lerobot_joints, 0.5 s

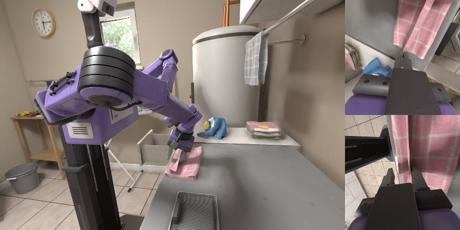R joints 109 28 56 108 -35 -71 -10, 372 -48 877, -34 17 -92, 94 4 -34, 45. L joints 133 27 48 139 -93 -68 42, 401 91 930, 50 -1 -87, -87 2 -50, 2. Torso joints 734. Base. Camera 508 -629 1222, -22 94 -25, 98 21 -6
{"right_j1.pos": 109.3, "right_j2.pos": 27.8, "right_j3.pos": 56.2, "right_j4.pos": 108.5, "right_j5.pos": -34.8, "right_j6.pos": -71.4, "right_j7.pos": -10.1, "right_grip.pos": 48, "left_j1.pos": 132.5, "left_j2.pos": 26.8, "left_j3.pos": 47.8, "left_j4.pos": 139.0, "left_j5.pos": -93.3, "left_j6.pos": -67.7, "left_j7.pos": 41.9, "left_grip.pos": 2, "t1.pos": 734.0, "forward.pos": 0.0, "left.pos": 0.0, "turn_left.pos": 0.0}

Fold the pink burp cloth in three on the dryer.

{"right_j1.pos": 111.1, "right_j2.pos": 29.0, "right_j3.pos": 54.5, "right_j4.pos": 110.1, "right_j5.pos": -34.8, "right_j6.pos": -72.9, "right_j7.pos": -9.1, "right_grip.pos": 48, "left_j1.pos": 132.6, "left_j2.pos": 26.7, "left_j3.pos": 47.8, "left_j4.pos": 139.1, "left_j5.pos": -93.2, "left_j6.pos": -67.8, "left_j7.pos": 42.0, "left_grip.pos": 4, "t1.pos": 734.0, "forward.pos": 0.0, "left.pos": 0.0, "turn_left.pos": 0.0}
